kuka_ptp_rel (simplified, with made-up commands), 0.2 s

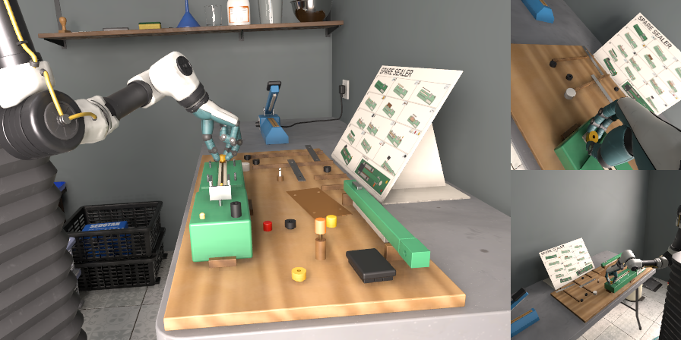R joints -4 12 107 -12 -74 44, 407 -350 89, 1 1 -100, 77 -64 0, 9, tips 14 34 124, 24 58 125, 6 58 125, -10 43 56, -22 41 51. Torso joints 397. Base. Camera -435 -810 315, 88 39 -27, 40 -92 -5

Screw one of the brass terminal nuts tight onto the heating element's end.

PTP_REL {A1 5.78, A2 -5.30, A3 -6.86, A4 -12.05, A5 -9.56, A6 17.44}
GRIP(0.0)
